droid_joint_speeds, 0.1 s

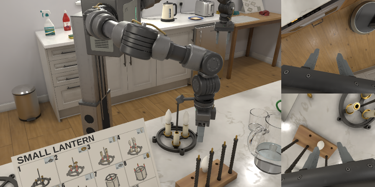R joints 96 49 -116 81 -70 7 116, 547 -451 163, -1 0 -100, -12 99 0, 51. L joints 109 40 -120 78 -76 18 -136, 589 402 271, 0 0 -100, -99 -13 0, 50. Torso joints 928. Base. Camera 582 -1282 759, -27 84 -46, 96 29 -2

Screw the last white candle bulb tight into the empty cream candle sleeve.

[-0.22, -0.10, 0.13, -0.61, 0.02, 0.11, 0.56, 0.54, 0.00, 0.01, 0.00, 0.01, 0.00, 0.00, 0.00, 0.55, 0.001, 0.000, 0.000, 0.00]
